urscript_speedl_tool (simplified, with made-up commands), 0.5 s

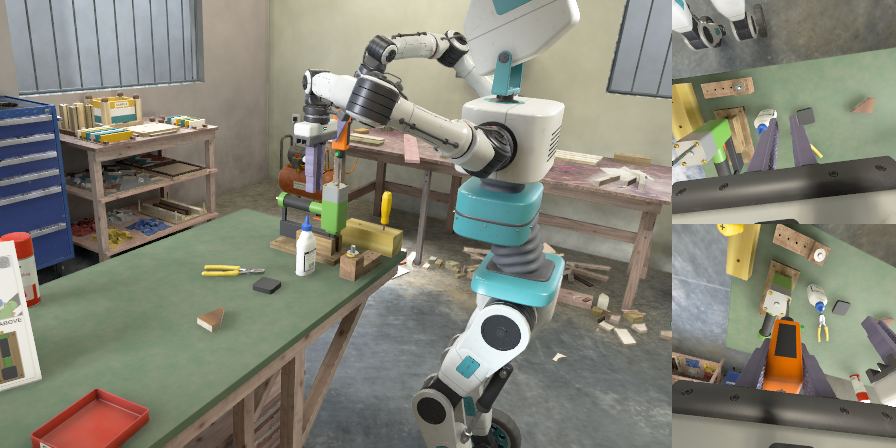R 21 290 1508, -40 91 14, -33 0 -95, 42. L -36 391 1325, 0 100 0, -51 0 -86, 19. Base. Camera 1429, 2 35 94, 100 -5 0

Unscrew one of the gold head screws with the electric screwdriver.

right: speedl(in_tool([-0.039, -0.004, -0.046, 0.00, 0.00, 0.00]), a=5)
right: rq_move(192)
left: speedl(in_tool([0.000, 0.000, 0.000, 0.00, 0.00, 0.00]), a=5)
left: rq_move(218)
set_base([0.000, 0.000, 0.000])
